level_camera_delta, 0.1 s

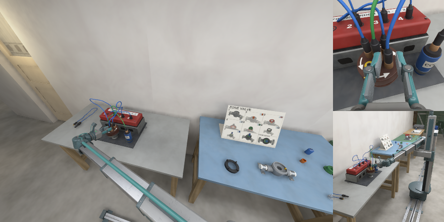R -502 717 652, 41 34 85, 90 0 -44, 28. Base. Camera 901, 0 63 78, 100 0 0

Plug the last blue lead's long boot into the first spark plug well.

R500483462486496506500 B500500500
